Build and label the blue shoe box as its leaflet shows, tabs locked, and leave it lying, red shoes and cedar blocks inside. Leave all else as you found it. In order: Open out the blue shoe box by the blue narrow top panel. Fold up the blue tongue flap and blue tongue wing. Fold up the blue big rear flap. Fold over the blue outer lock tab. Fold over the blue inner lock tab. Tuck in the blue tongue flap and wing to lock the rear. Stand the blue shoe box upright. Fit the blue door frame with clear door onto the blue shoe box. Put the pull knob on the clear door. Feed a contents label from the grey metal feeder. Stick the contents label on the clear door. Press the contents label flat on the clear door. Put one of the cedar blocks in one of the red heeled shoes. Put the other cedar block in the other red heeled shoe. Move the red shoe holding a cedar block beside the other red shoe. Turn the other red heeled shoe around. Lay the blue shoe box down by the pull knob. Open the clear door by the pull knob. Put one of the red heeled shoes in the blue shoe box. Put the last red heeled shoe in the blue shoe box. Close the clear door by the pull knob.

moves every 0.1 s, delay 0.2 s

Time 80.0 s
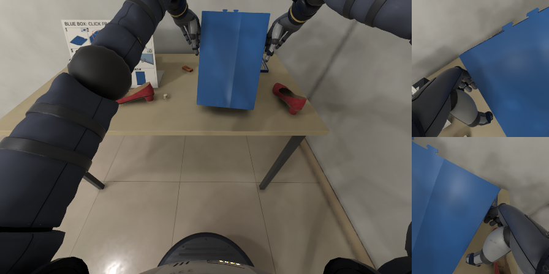C550 R555557399476597504516500599079t514500624i521594626m504594626r487594622l472595607e597519301 L493557411523597497486500401060t515490624i521416626m504415625r487415622l473413609e453535317 E500550

R493501479 L499502478e459520504
R493503475 L498504474
R494505475 L499506473499501499500i502500500
R494507476 L499507475
R494508478 L499508477
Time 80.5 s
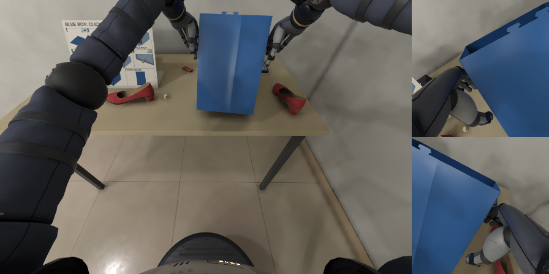C550 R554557390476597505516499599079t514500624i521594625m504594626r487594622l472595607e603517296 L491557402523597498486501401060t515490624i522416625m504415625r487415622l473413609e437543319 E500550

R494507481e509498490 L500507480i501500501
R495507484e506497492 L500506484
R495506488 L501506488
R496505492 L501505492
hold
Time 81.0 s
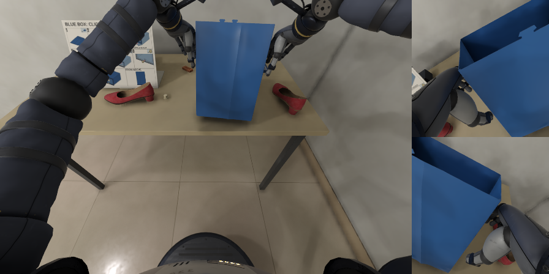C550 R552560380476597505516499599079t514500624i521594625m504594626r487594622l472595607e609516289 L490560392524597498486501401060t515490624i521416626m504415625r487415622l473413609e425550318 E500550

Ri503499500 L502503499
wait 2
R496503497 L502503497
R496504494 L501504493
R495505489 L500505489i502499500
R495506486 L500506486
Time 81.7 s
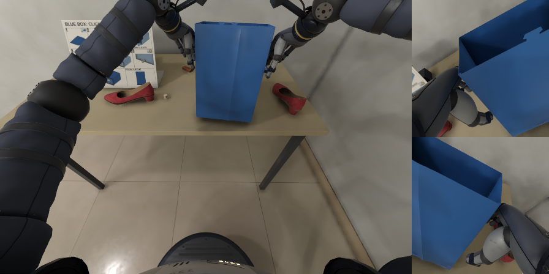C550 R552561378476597505516499599079t514500624i521593625m504594626r487594622l472595607e610516288 L490561390524597497486500401060t515490624i521416626m504415625r487415622l473413609e423551317 E500550

R495507485 L500506485
R495506485 L500506485
R495505489 L500505488
R496504492i504500501 L501504492
L502503495i502500500
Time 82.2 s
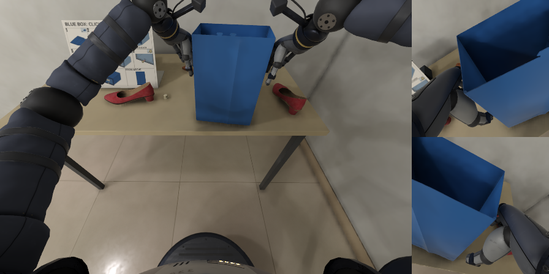C550 R550563371476597505516499599079t514500624i521593625m504594626r487594622l472595607e613517285 L489563383524597497486501401060t515490624i521416625m504415625r487415622l473413609e418554315 E500550

hold
Li502502500
Ri503497500
R499501499 L501501500i502503500
R507501498i503497500 L492501501
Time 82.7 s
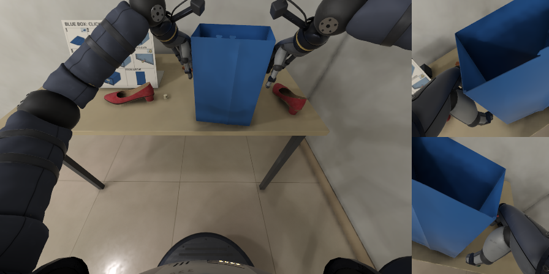C550 R550563369476597505517499599080t514500624i521595626m504594626r487594622l472595607e614517284 L488563381524597497486501401061t515490624i521414625m504415625r487415622l473413609e416555315 E500550

R516501496 L483501502
R513501497i499499500e508503492 L486500502i500501500
Ri497501500e502498496 Li499500500
R500500500 L499500500
Li499499500
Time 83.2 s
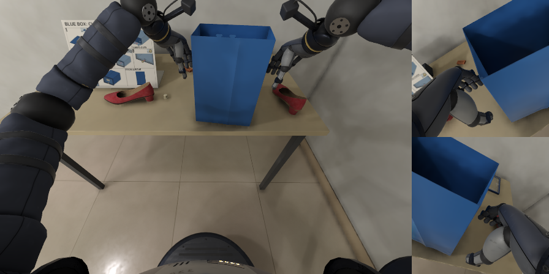C550 R555564368476597504515500599078t514500624i523593625m504594626r487594622l472595607e617518281 L484564381524597497485500401059t515490624i522416625m504415625r487415622l473413609e413556314 E500550

hold
R500497500 L500498500e498496499
R500493500e500493500 L500493500e498491499
R500488499e500488500 L500487500e499487500
R500483499e500484500 L500483499e500483500
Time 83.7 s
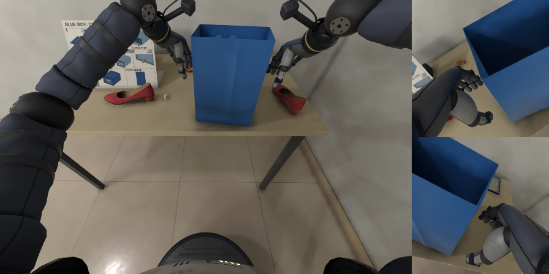C550 R555564368476597504515500599079t514500624i521594625m504594626r487594622l472595607e617518281 L483564381524597496485500401060t515490624i521416625m504415625r487415622l473413609e413556313 E500550

R500479500e500481500 L500479499e500480500
R500476500e500479500 L499475500e501478500
R500475500e500478500 L500474500e501477501
R500476500e500478500 L500476500e500477500
R500478499e500478500 L500479500e500478500
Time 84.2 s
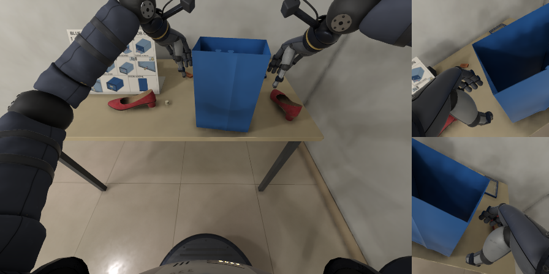C550 R555562368476597504515500599079t514500624i521594625m504594626r487594622l472595607e617519281 L483562381524597496485500401060t515490624i521416625m504415625r487415622l473413609e413556313 E500550

R500478500e500478500 L500478500e500478500
R500478500e500478500 L500478500e500478500
R500478500e500478500 L500478500e500478500
R500478500e500478500 L500479500e500479500
R500478500e500478500 L500479500e500479500
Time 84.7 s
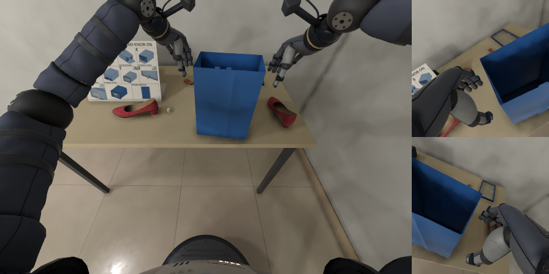C550 R555562368476597504515500599079t514500624i521594625m504594626r487594622l472595607e617519281 L483562381524597496485500401060t515490624i521416625m504415625r487415622l473413609e413555314 E500550

R499479499e500478500 L500478500e500478500
R500479499e500478500 L500478500e500478500
R500479500e500479500 L500479499e499479500
R500479500e500480500 L500480499e499480500
R500480500e500480500 L499480500e500480500
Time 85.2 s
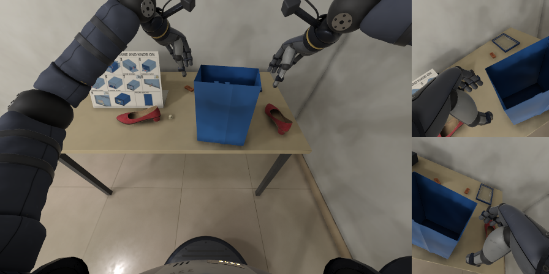C550 R555562368476597504515500599079t514500624i521594625m504594626r487594622l472595607e617519281 L483562381524597496485500401060t515490624i521416625m504415625r487415622l473413609e413556314 E500550

R500479500e500479500 L499479500e500479500
R500479500e500479500 L500479500e500479500
R500479500e500479500 L500479500e500479500
R500479500e500479500 L500479500e500479500
R500480500e500479500 L500480500e500480500
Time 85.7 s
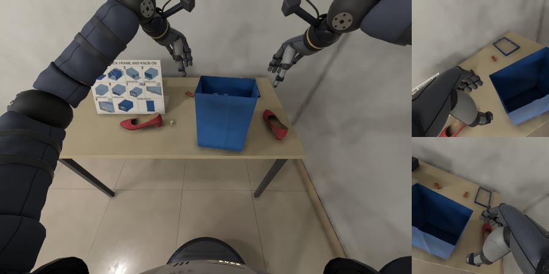C550 R555562368476597504515500599079t514500624i521594625m504594626r487594622l472595607e617519281 L483562381524597496485500401060t515490624i521416625m504415625r487415622l473413609e413555313 E500550

R500483500e500480500 L500483500e499482500
R499487499e501483500 L500487499e499485499
R499492499e501490500 L500492500e499490499
R500497500 L500497500
hold
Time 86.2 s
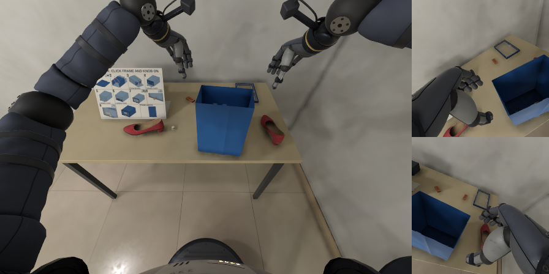C550 R555564368476597504515500599079t514500624i521594625m504594626r487594622l472595607e617518281 L483564381524597497485500401060t515490624i521416625m504415625r487415622l473413609e413556313 E500550

hold
hold
hold
hold
hold
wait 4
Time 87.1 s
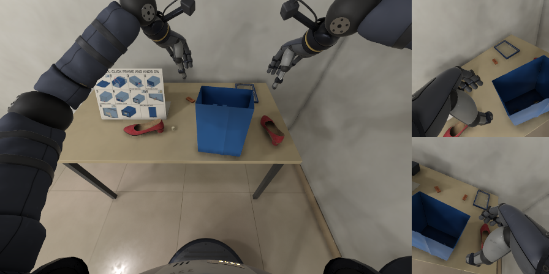C550 R555564368476597504515500599079t514500624i521594625m504594626r487594622l472595607e617518281 L483564381524597496485500401060t515490624i521416625m504415625r487415622l473413609e413555313 E500550

E499491
E499481
E500478
hold
hold
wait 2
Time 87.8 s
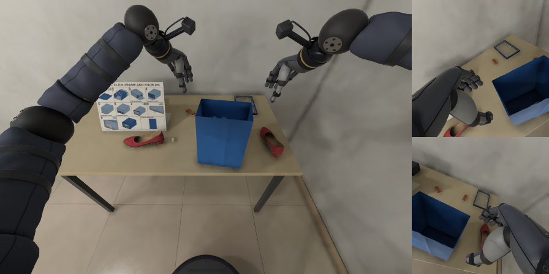C546 R554565367476597504515500599079t514500624i521594625m504594626r487594622l472595607e617519280 L483565380524597496485500401060t515490624i521416625m504415625r487415622l473413609e413557312 E500546

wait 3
Lt500501500i500498500
Lt500511500i500487498m500493499r500497500
Lt499526496i500471492m500480496r500485498l499493498
Lt499536489i500466488m500464489r500470493l498480491
Lt499533484i500472486m500465486r500462485l498471483
Li500482489m500478490r500473488l498472479
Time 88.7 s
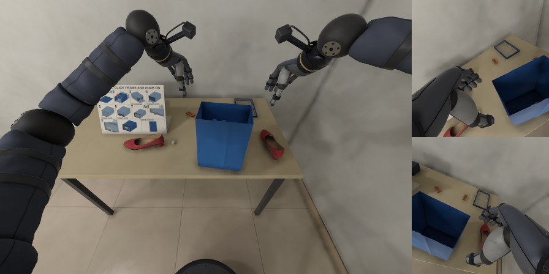C545 R555565367476597504515500599079t514500624i521594625m504594626r487594622l472595607e617519280 L483565380524597496485500401083t514502624i521401623m504407624r487410621l472411609e413557312 E500545

Lt502509492m500488492r500487492
Lm500495496r500493495l499491490
Lt501502497
E506500
E528500
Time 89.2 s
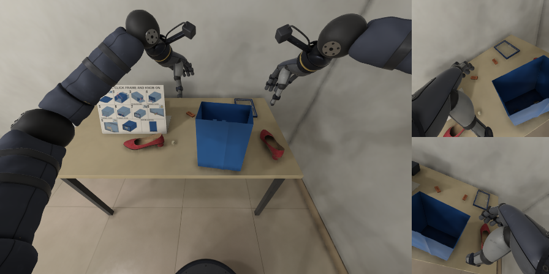C545 R555565367476597504515500599079t514500624i521594625m504594626r487594622l472595607e617519280 L483565380524597496485500401096t515535608i521371608m504370609r487372607l469377585e413557312 E500545

E560500
E592500
E612500
E614500
E598500
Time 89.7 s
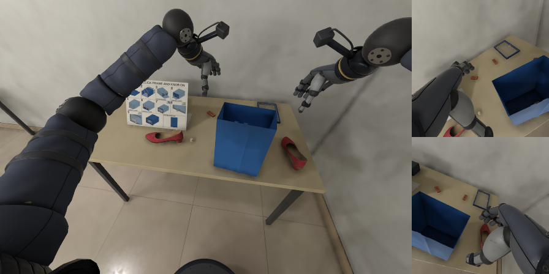C545 R582565353477597509535500594079t514500624i521594625m504594626r487594622l472595607e624519255 L515565381523597492465500406096t515536606i521370607m504370608r487369604l469375583e432557328 E512545

E566500
hold
hold
hold
hold
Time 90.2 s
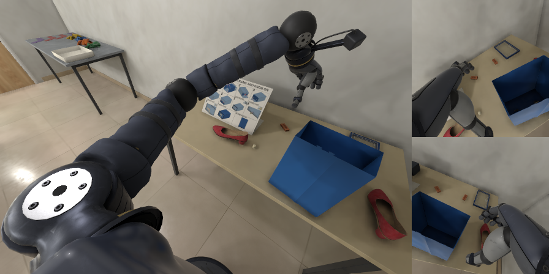C545 R628565302484597518574500567079t514500624i521594625m504594626r487594622l472595607e622519195 L581565357516597482426500433096t515536606i521370607m504370608r487369604l469375583e484557349 E539545

hold
hold
R503498493503497493500 L484501507500492500500t500498502i500503502m500502502r500502502l501501502
R506497487506494487500 L468503515499485499500t500492508i500511509m500510509r500511509l502508509
R506496484507493486500 L461504517499482499500t500488510i500512510m500512510r500513510l503510511
R505495484507493486500 L461504517499482499500t500490508i500506504m500508506r500506504l501505505
